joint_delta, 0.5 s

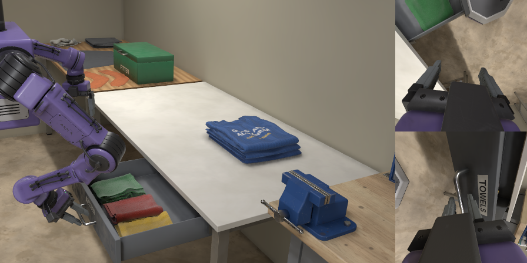R joints 49 20 38 110 -155 -119 88, 239 -112 715, 74 0 -67, 67 1 74, 30. L joints 38 79 125 141 -79 -103 -31, 338 253 952, 5 0 -100, -84 54 -4, 92. Torso joints 826. Base. Camera -56 -1396 1546, 46 81 -37, 88 -47 5

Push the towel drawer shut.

R504499504498505505498470 L500500500500500500500500 B500500500
